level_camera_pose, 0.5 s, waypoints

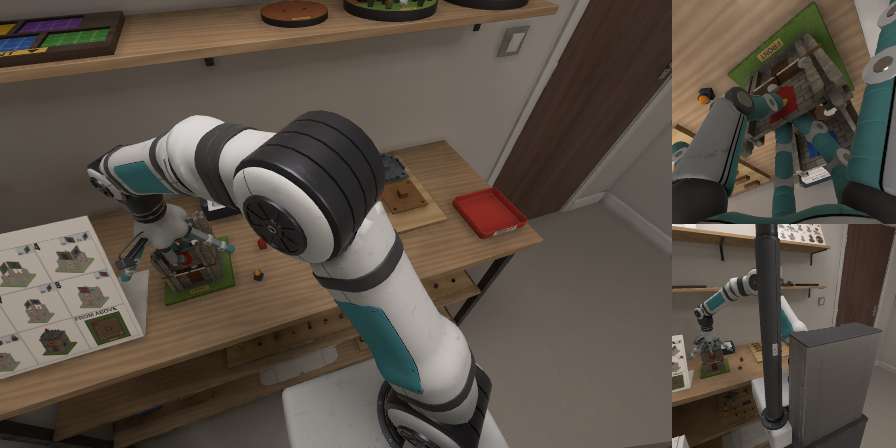R -353 573 406, -4 100 9, -34 -9 94, 15, tips 0 -15 146, 109 -35 133, 9 12 147, -9 12 147, -109 -35 133. Base. Head -18 49. Camera 716, 0 76 65, 100 0 0
R412643351496600509466491594015t500500500i500500500m500500500r500500500l500500500 B500500500 E500500

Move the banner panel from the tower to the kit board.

R412644351496600509466491594000t500508500i504499496m494492501r506492501l496499496 E501500
